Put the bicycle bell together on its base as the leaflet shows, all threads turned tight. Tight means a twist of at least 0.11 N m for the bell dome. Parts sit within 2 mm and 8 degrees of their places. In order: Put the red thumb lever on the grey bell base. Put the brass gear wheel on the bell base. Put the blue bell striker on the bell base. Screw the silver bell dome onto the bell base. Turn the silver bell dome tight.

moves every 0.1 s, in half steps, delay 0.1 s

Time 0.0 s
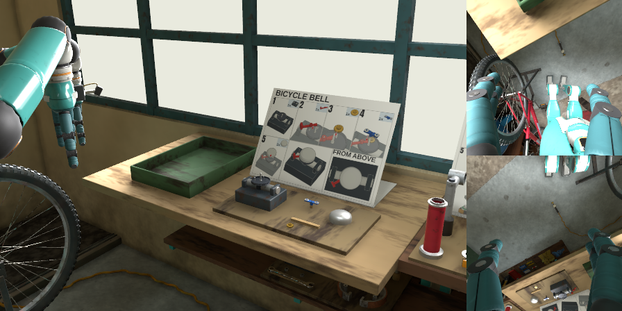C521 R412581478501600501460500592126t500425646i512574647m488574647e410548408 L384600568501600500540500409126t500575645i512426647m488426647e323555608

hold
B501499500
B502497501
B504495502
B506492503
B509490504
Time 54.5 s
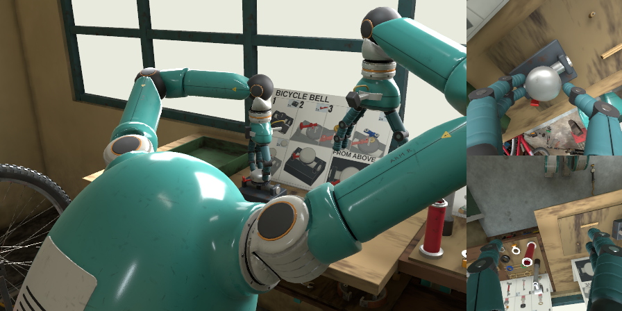C521 R567581463500600501432500574126t500425646i512574647m488574647e588548396 L515624547500600500538500407057t500537646i512464647m488464647e442566562

L500500500501388501500
L499500501500388500500e498490496
L500500503500386500500
L501500501500386500500
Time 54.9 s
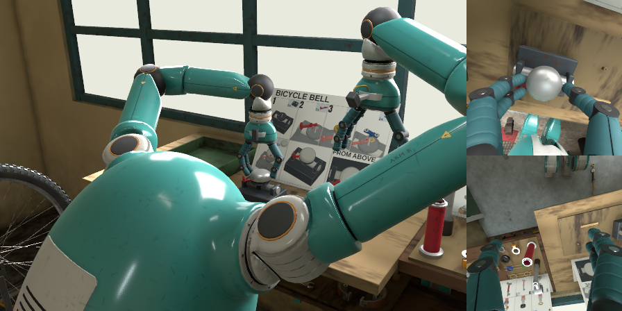C521 R567581463500600501432500574126t500425646i512574647m488574647e588548396 L515624547500600500594500467057t500537646i512464647m488464647e442563561

L500500500500386500500e501490496
L500500500501386501500
L500500500501386501500
L500500500500386500500e500488494
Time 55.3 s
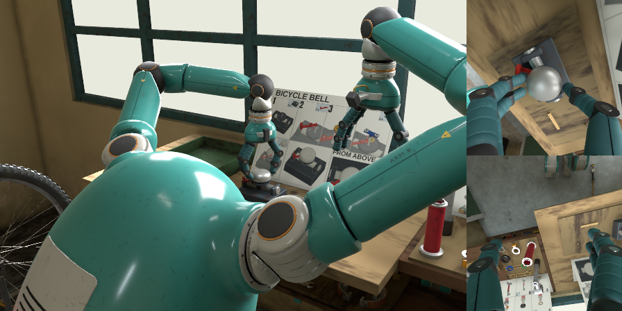C521 R567581463500600501432500574126t500425646i512574647m488574647e588547396 L515624547500600500587500549057t500537646i512464647m488464647e442561560

L500500500500386500500
L500498500500386500500
L499500501500386500500e500488494
L499500501500386500500
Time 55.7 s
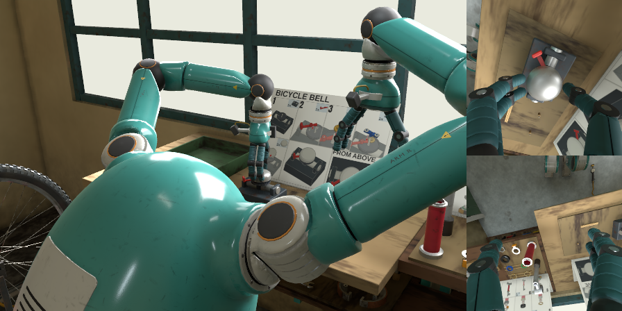C521 R567581463500600501432500574126t500425646i512574647m488574647e588548396 L515624547500600500520500598057t500537646i512464647m488464647e442559559

L500500500500388500500
L499500499501386501500
L499502499501386501500e501486493
L500504500500394500500
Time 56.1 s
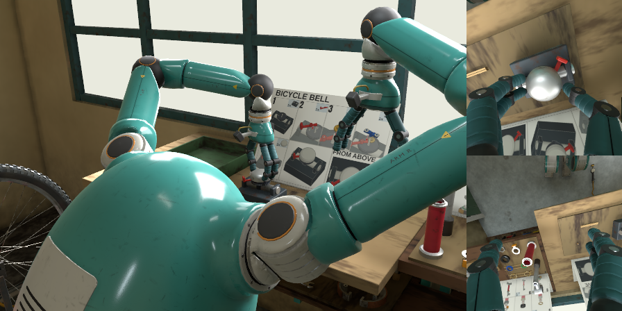C521 R567581463500600501432500574126t500425646i512574647m488574647e588548396 L514624547500600500439499579057t500537646i512464647m488464647e442557558

L500502500500434500500
L499500501500476500500
hold
L500500500
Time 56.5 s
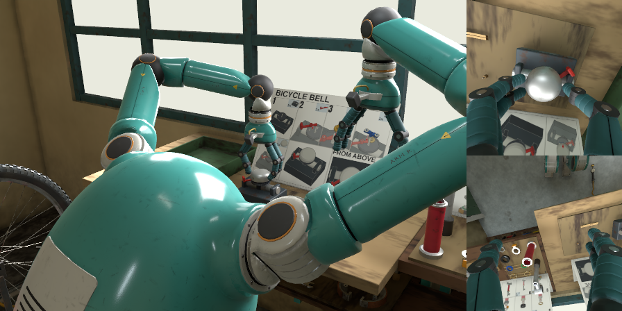C521 R567581463500600501432500574126t500425646i512574647m488574647e588548396 L514625547500600500413500549057t500537646i512464647m488464647e442555557

Lt500496500i500504500m500504500
Lt500495500i500505500m500505500
Lt500495500i500505500m500505500
Lt500499500i500501500m500501500
Lt500495499i500503499m500503499
Lt500493498i500505499m500505499
L500500500500504500500
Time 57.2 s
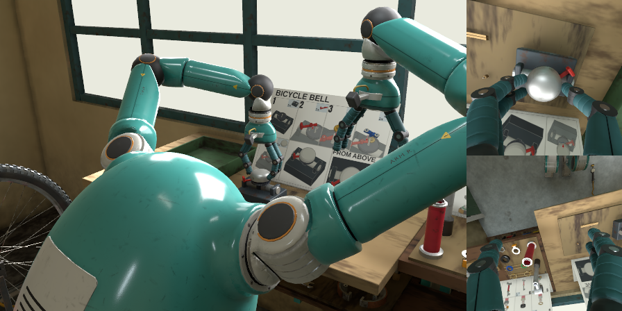C521 R567581463500600501432500574126t500425646i512574647m488574647e588548396 L514625547500600500413500549051t500534646i512467647m488466647e442555557

L500500500500528500500t500493498i500506499m500506499
L500500500500556500500t500493499
L500500500500584500500e500504503
L500500500500604500500
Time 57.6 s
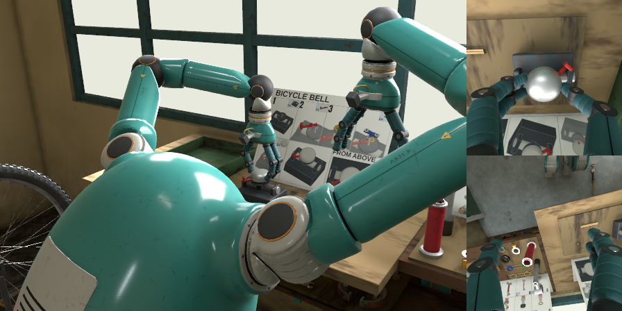C521 R567581463500600501432500574126t500425646i512574647m488574647e588548396 L514625547500600500431500572050t500534645i512467647m488467646e442556558

L500500500500612500500
L500500500499614501500e502510504
L500500500499616501500
L501500499500616500500
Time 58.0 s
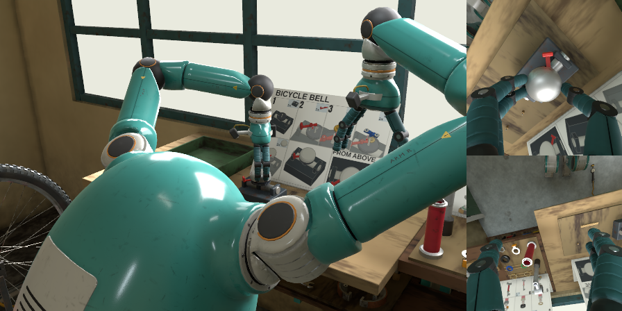C521 R567581463500600501432500574126t500425646i512574647m488574647e588548396 L515625548500600500507500600050t500534645i512467647m488467646e442558559

L500500500499616499500e499508504
L500500500499616499500
L501502499500614500500
L501500499500616500500e500508503
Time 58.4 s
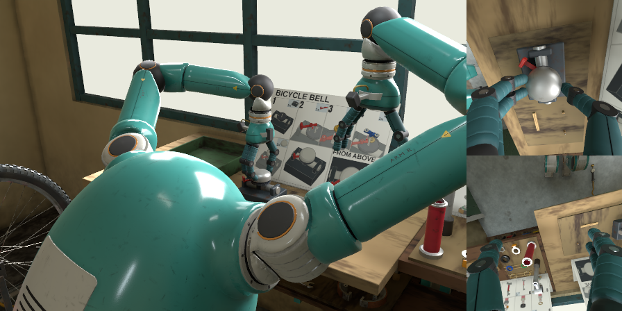C521 R567581463500600501432500574126t500425646i512574647m488574647e588547396 L515625548500600500581500559050t500534645i512467647m488467646e442560560

L500500500500616500500
L499500499499614499500
L499500499499614499500e500508503
L500502500500616500500
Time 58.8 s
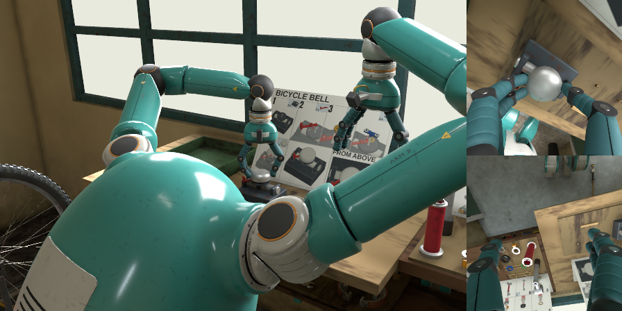C521 R567581463500600501432500574126t500425646i512574647m488574647e588548396 L515625547500600500597500477050t500534645i512468646m488467646e442563561

L501500499500616500500
L500500500500616500500e500508503
L500500500499616499500
L499500499499616499500
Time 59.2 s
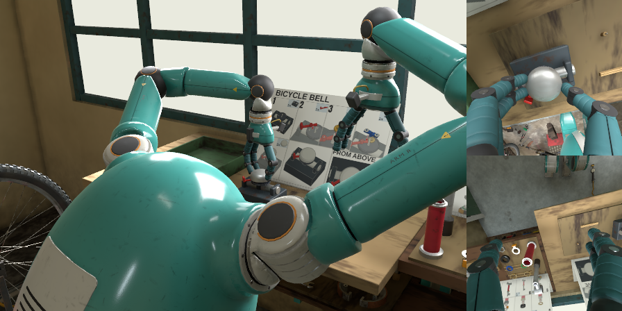C521 R567581463500600501432500574126t500425646i512574647m488574647e588548396 L515625547500600500546500411050t500534645i512468646m488467646e442565561

L500502500500614500500e500506503
L500500500500614500500
L500500500500616500500
L500500500499616499500e501506501
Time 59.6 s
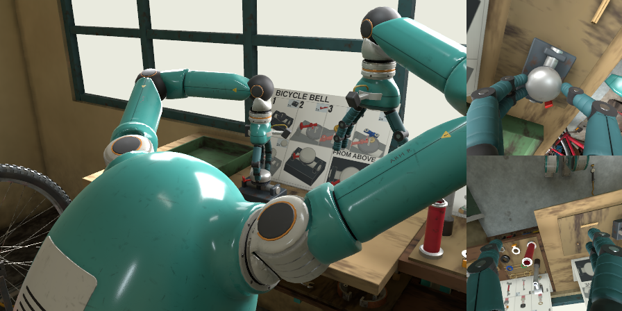C521 R567581463500600501432500574126t500425646i512574647m488574647e588547396 L515625547500600500462500407050t500534645i512468646m488467646e442566562

L500500500499616499500
L500500500500614500500
L500500500500614500500
L501500499500608500500e501504501
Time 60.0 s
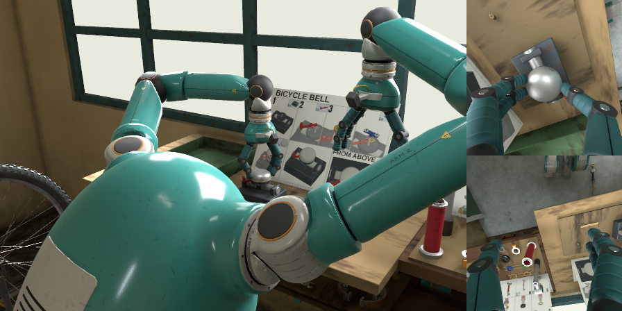C521 R567581463500600501432500574126t500425646i512574647m488574647e588548396 L514625547500600501405500468050t500534645i512468646m488467646e442569563

L500500500500568500500
L500500500500524500500
hold
hold
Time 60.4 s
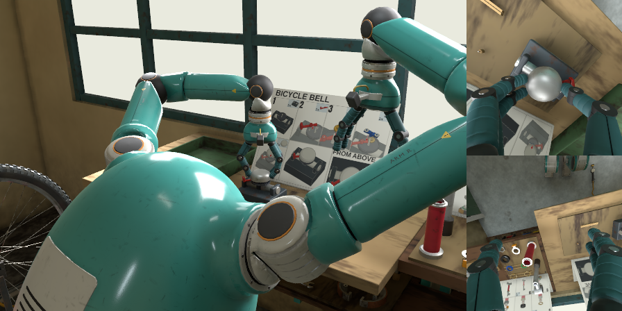C521 R567581463500600501432500574126t500425646i512574647m488574647e588548396 L514625548500600500400500509050t500534646i512468646m488467646e442569563

Lt500496500i500502500m500502500
Lt500501500i500501500m500501500
L501498499500494500500t500502500i500498500m500498500
L501498499500484500500t500503500i500497500m500497500
L500498500500464500500m500497500
L500500500500442500500
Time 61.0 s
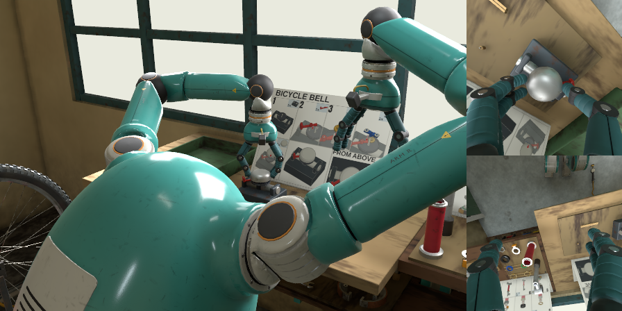C521 R567581463500600501432500574126t500425646i512574647m488574647e588548396 L515624547500600500400500500054t500537646i512466647m488465646e442569563

L500500500500418500500i500498500
L500500500500398500500e498488496
L500500500500388500500
L500500500500386500500
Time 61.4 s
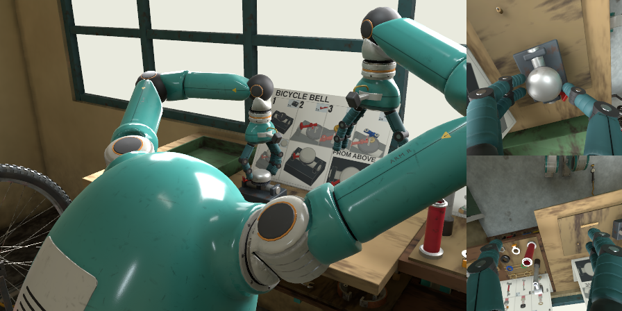C521 R567581463500600501432500574126t500425646i512574647m488574647e588548396 L515624547500600500421500439056t500537646i512464647m488464646e442568562

L500500500500386500500e500490497
L500500500500386500500
L500500500500386500500
L500500500500386500500e501490496
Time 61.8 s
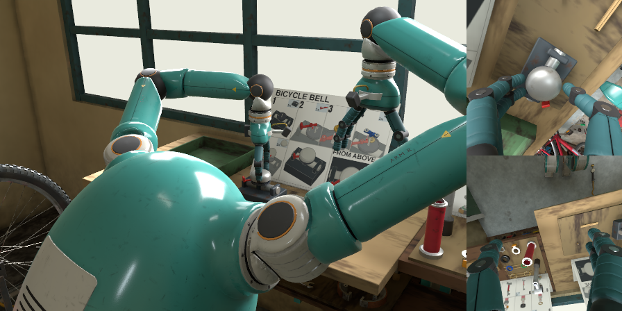C521 R567581463500600501432500574126t500425646i512574647m488574647e588547396 L515624547500600500494500400057t500537646i512464647m488464646e442566562

L501500501500386500500
L500500500500386500500
L500500500500386503500e501488496
L500500500501386501500
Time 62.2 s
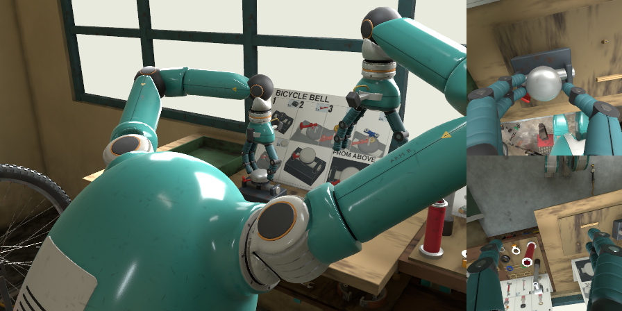C521 R567581463500600501432500574126t500425646i512574647m488574647e588548396 L515624547500600500572500430057t500537646i512464647m488464646e442565561

L501498501500386500500
L499500501500386500500e498490496
L499500501500386500500
L500500500501386501500
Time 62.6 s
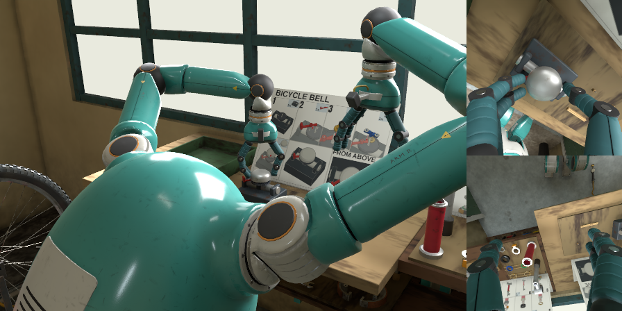C521 R567581463500600501432500574126t500425646i512574647m488574647e588548396 L515624548500600500600500508057t500537646i512464647m488464646e442562560

L500500500501386501500e501488496
L500500500500386500500
L500500500500386500500
L499500501500386500500e500488494
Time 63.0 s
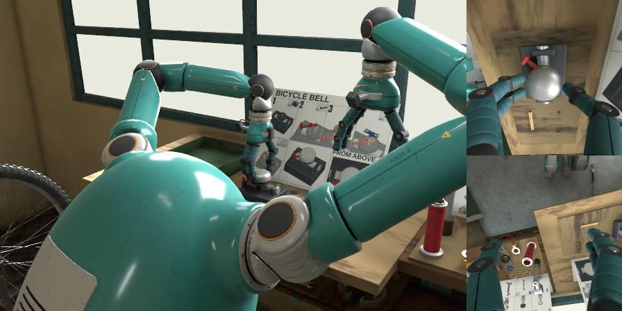C521 R567581463500600501432500574126t500425646i512574647m488574647e588547396 L515624547500600500559500581057t500537646i512464647m488464646e442560559

L500500500500386500500
L500498500500386500500
L500500500501386501500e502488494
L500500500501386501500
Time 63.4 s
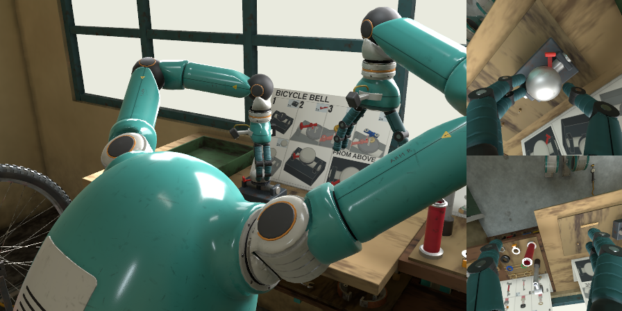C521 R567581463500600501432500574126t500425646i512574647m488574647e588548396 L515624548500600500478500598057t500537646i512464647m488464646e442558559

L499502499500386500500
L500504500500394500500e500488494
L500502500500434500500
L500500500500476500500
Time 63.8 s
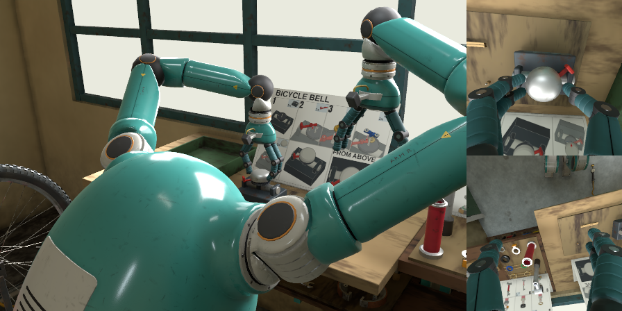C521 R567581463500600501432500574126t500425646i512574647m488574647e588548396 L515625547500600500415500553057t500537646i512464647m488464646e442556557

hold
hold
Lt500495500i500504500m500504500
Li500505500m500505500
Lt500495500i500505500
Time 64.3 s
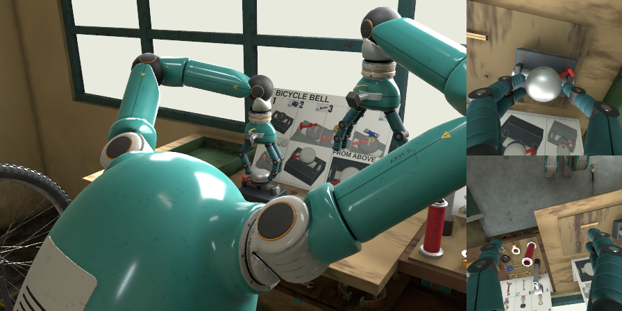C521 R567581463500600501432500574126t500425646i512574647m488574647e588548396 L514625547500600500413500549056t500537646i512464647m488464646e442555557

Lt500499499i500501500m500501500
Lt500495499i500502500m500503500
Lt500492498i500505499m500505499
L500500500500504500500
L500500500500526500500m500506499
L500500500500554500500i500505499
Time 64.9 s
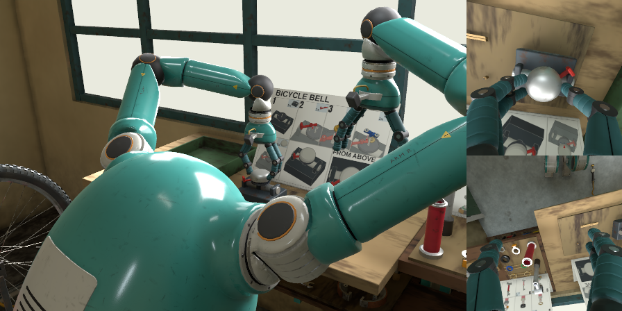C521 R567581463500600501432500574126t500425646i512574647m488574647e588548396 L514625547500600500415500553050t500534645i512467647m488466646e442555557

L500500500500584500500
L500500500500606500500e499508504
L500500500500614500500
L500500500500614500500
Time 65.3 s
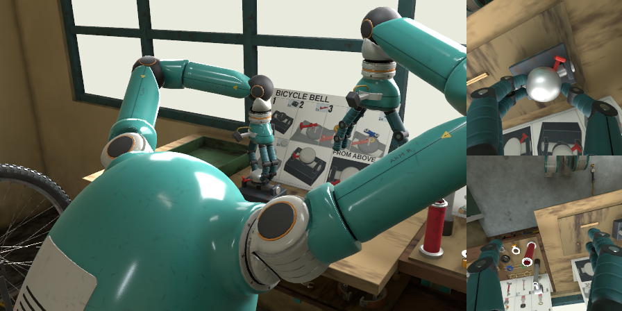C521 R567581463500600501432500574126t500425646i512574647m488574647e588548396 L514625548500600500465500594050t500534645i512467646m488466646e442557558

L500500500499614499500e499510504
L501500499500616500500
L501500499500616500500
L500500500500616500500e500508503
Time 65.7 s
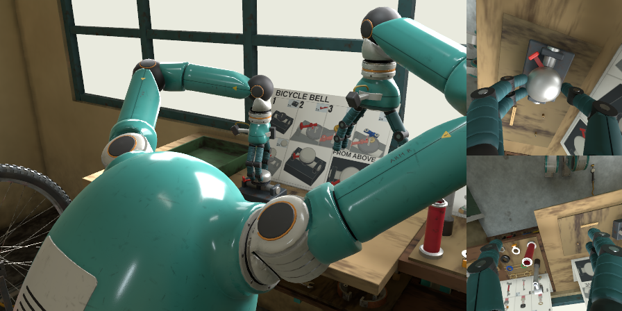C521 R567581463500600501432500574126t500425646i512574647m488574647e588548396 L515625548500600500549500587050t500534645i512467646m488467646e442559559

L500500500500616500500
L501500499500616500500
L500500500500614500500e500506503
L499500499499614499500
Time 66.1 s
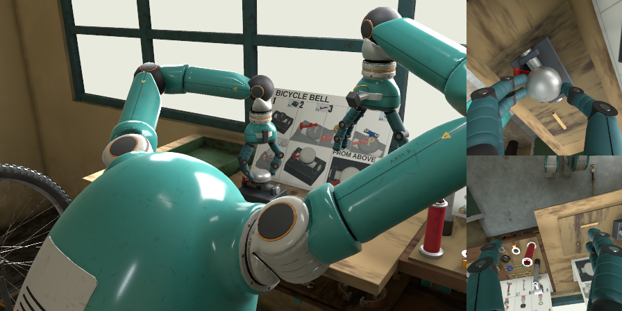C521 R567581463500600501432500574126t500425646i512574647m488574647e588548396 L515625547500600500598500520050t500534645i512467646m488467646e442562560

L499500499500616500500
L500500500500616500500
L500500500500616500500e501504501
L499500499500616500500
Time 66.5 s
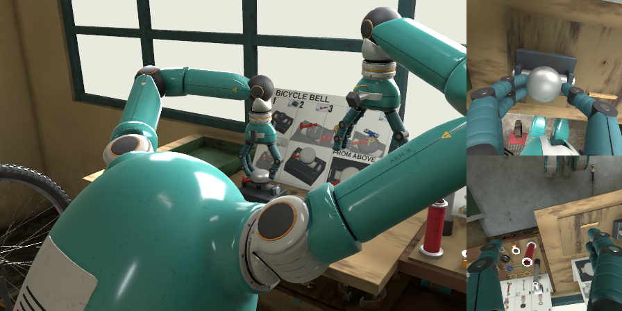C521 R567581463500600501432500574126t500425646i512574647m488574647e588548396 L515625547500600500579500438050t500534645i512467646m488467646e442564561

L499500499500616500500
L500500500497614500500
L500500500497614500500e501504501
L500500500500616500500
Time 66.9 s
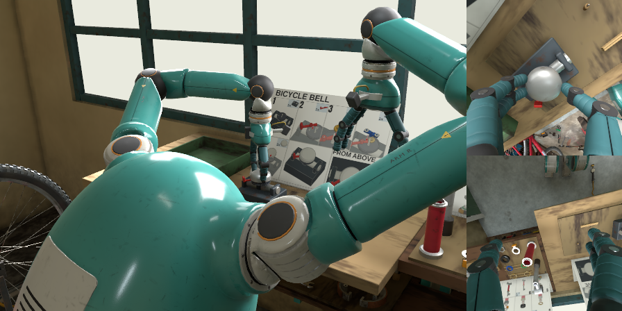C521 R567581463500600501432500574126t500425646i512574647m488574647e588548396 L515625547500600500504500400050t500534645i512467646m488467646e442566562

L500500500501616499500
L500500500499616499500
L500500500499614499500e501506501
L500500500500614500500
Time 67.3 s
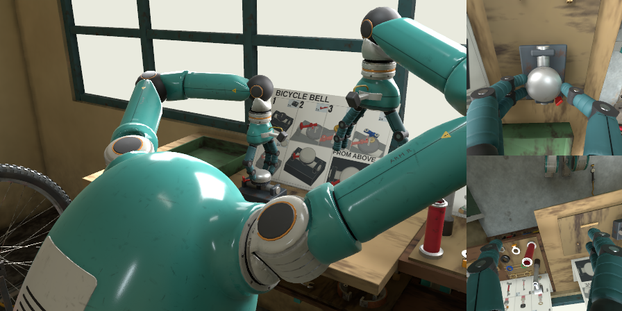C521 R567581463500600501432500574126t500425646i512574647m488574647e588548396 L514625547500600500427500432050t500534645i512467646m488467646e442568562

L500500500500616500500
L500500500500608500500e501504501
L500500500500568500500
hold
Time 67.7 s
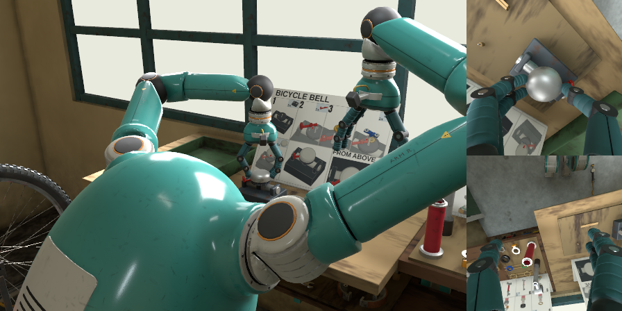C521 R567581463500600501432500574126t500425646i512574647m488574647e588548396 L514625547500600500400500505050t500534645i512467646m488467646e442569563

hold
L501500499500500500500
Lt500495500i500503500m500504500
Lt500498500i500501500m500501500
L500498500500498500500t500501500i500499500m500499500
L500498500500492500500t500502500i500498500m500498500
L500498500500484500500t500502500i500497500m500497500
